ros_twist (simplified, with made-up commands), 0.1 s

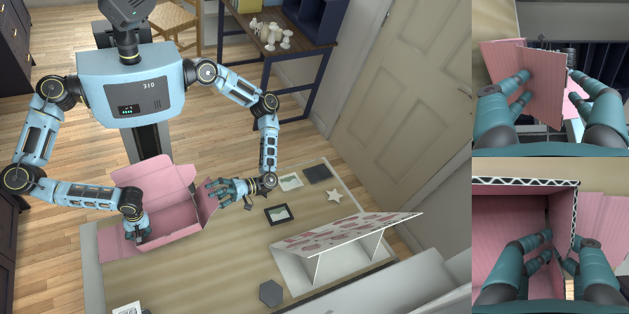R 407 -112 29, 1 -5 -100, -1 -100 5, 0, tips 18 -2 129, 19 9 131, -19 8 130, -19 -4 129. L 421 150 169, -1 -100 3, -1 3 100, 58, tips 19 37 131, 19 -37 131, -19 -37 131, -19 37 131. Base. Camera 934 -27 1051, -57 29 -77, 36 93 8

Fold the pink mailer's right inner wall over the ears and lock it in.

right_twist: {linear: {x: 0.000, y: 0.000, z: 0.000}, angular: {x: 0.00, y: 0.00, z: 0.00}}
right_gripper: {position: 0.000}
right_thumb: {thumb_x: 0.000, thumb_y: 0.000, thumb_z: 0.000}
right_index: {index_x: 0.000, index_y: 0.000, index_z: 0.000}
right_middle: {middle_x: 0.000, middle_y: 0.000, middle_z: 0.000}
right_ring: {ring_x: 0.000, ring_y: 0.000, ring_z: 0.000}
left_twist: {linear: {x: -0.003, y: -0.049, z: -0.007}, angular: {x: -0.14, y: -0.03, z: 0.00}}
left_gripper: {position: 0.058}
left_thumb: {thumb_x: 0.000, thumb_y: 0.000, thumb_z: 0.000}
left_index: {index_x: 0.000, index_y: 0.000, index_z: 0.000}
left_middle: {middle_x: 0.000, middle_y: 0.000, middle_z: 0.000}
left_ring: {ring_x: 0.000, ring_y: 0.000, ring_z: 0.000}
cmd_vel: {linear: {x: 0.000, y: 0.000}, angular: {z: 0.00}}
